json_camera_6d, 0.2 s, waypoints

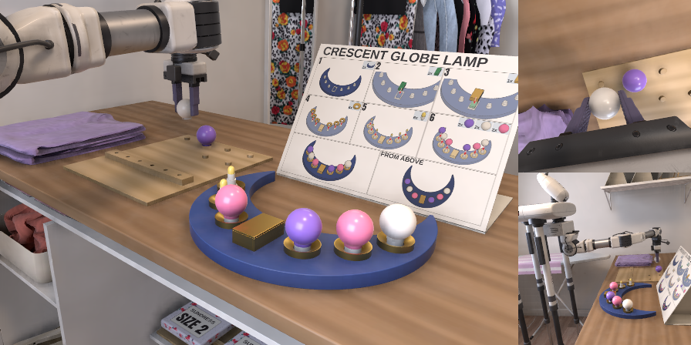R -186 -162 1167, -1 94 35, 77 23 -60, 48. Base. Camera 337, 1 -94 -34
{"arm": {"position": [-0.186, -0.162, 1.167], "rotation": [0.641, -0.261, 0.722, 0.768, 0.227, -0.599], "gripper": 0.048}, "base": [0.000, 0.000, 0.000]}

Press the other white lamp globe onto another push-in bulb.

{"arm": {"position": [-0.176, -0.179, 1.122], "rotation": [0.641, -0.255, 0.724, 0.768, 0.227, -0.600], "gripper": 0.038}, "base": [0.000, 0.000, 0.000]}
